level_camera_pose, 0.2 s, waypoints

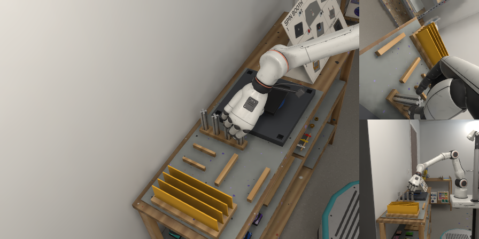R 54 1040 869, -26 90 36, -56 17 -81, 16, tips 21 41 177, 22 94 178, 9 62 105, -14 57 94, -30 56 84. Base. Camera 1159, -11 74 67, 99 15 0
R513760467474590536444517419016t500500500i500500500m500500500r500500500l500500500 B500500500

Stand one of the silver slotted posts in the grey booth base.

R513761467474590536444517419006t501510498i501492498m500500497r500501497l501500497
